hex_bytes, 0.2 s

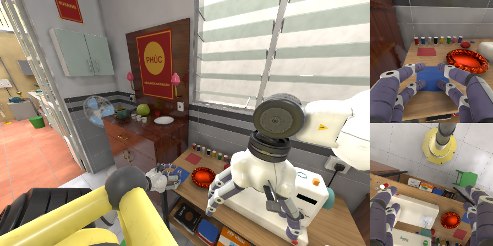R 202 429 253, 0 100 0, -97 0 26, 202, tips 30 -117 235, 29 116 235, -29 116 235, -29 -116 235. L -68 692 667, 62 37 69, 74 0 -67, 34, tips 29 30 235, 29 -30 235, -29 -30 235, -29 30 235. Camera 1500, 0 41 91, 100 0 0

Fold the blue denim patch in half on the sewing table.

8007FF8008008008000008008008008008008008008008008008008007F7800803800800800D4C800800800800800800800800800800800800
